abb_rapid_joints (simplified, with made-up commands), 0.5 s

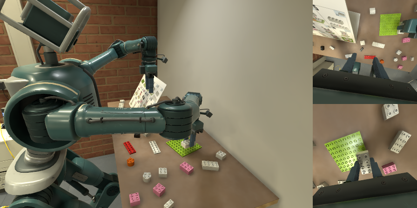R joints 91 21 -101 76 -86 80 -136, 530 -89 824, -1 0 -100, 19 -98 0, 30. L joints 114 33 -90 105 -67 98 -106, 397 102 1035, -1 0 -100, 0 -100 0, 49. Torso joints 313. Base. Camera 191 -659 1287, 28 88 -39, 95 -30 0
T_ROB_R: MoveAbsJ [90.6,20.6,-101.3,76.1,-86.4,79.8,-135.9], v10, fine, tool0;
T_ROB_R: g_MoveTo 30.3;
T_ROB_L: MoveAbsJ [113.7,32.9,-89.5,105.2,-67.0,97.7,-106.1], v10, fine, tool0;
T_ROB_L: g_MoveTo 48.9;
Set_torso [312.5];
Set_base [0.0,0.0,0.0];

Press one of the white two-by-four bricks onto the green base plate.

T_ROB_R: MoveAbsJ [87.6,14.7,-101.6,68.7,-87.6,77.8,-142.3], v80, fine, tool0;
T_ROB_R: g_MoveTo 20.2;
T_ROB_L: MoveAbsJ [113.6,32.9,-89.5,105.3,-67.0,97.7,-106.1], v10, fine, tool0;
